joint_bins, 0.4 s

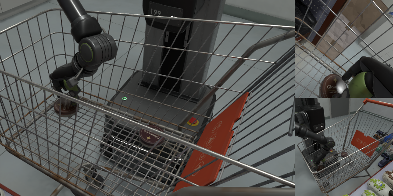R joints 116 35 45 113 92 92 -11, 397 -168 480, 0 1 -100, -17 -99 -1, 23, tips 16 22 114, 18 74 113, 6 50 70, -12 46 64, -26 44 58. Torso joints 386. Camera 917 255 1017, -73 -26 -63, -39 92 8

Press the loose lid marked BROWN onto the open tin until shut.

121 125 125 125 124 122 131 63 128 128 129 127 135 128 128 128 129 129 128 128 128 128 128 128
